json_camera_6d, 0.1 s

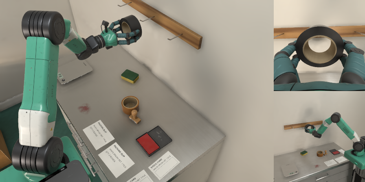R -35 -292 1105, 81 -44 39, 58 58 -57, 103, tips 19 -59 147, 18 60 147, -18 57 147, -18 -56 147. Camera 1002, -5 -68 -73
{"arm": {"position": [-0.035, -0.292, 1.105], "rotation": [-0.028, -0.692, -0.722, 0.583, 0.575, -0.574], "gripper": 0.103, "thumb": [0.019, -0.059, 0.147], "index": [0.018, 0.060, 0.147], "middle": [-0.018, 0.057, 0.147], "ring": [-0.018, -0.056, 0.147]}}

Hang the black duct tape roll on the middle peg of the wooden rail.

{"arm": {"position": [-0.034, -0.292, 1.105], "rotation": [-0.028, -0.690, -0.723, 0.584, 0.575, -0.572], "gripper": 0.088, "thumb": [0.018, -0.028, 0.146], "index": [0.020, 0.011, 0.142], "middle": [-0.016, 0.010, 0.141], "ring": [-0.016, -0.011, 0.141]}}
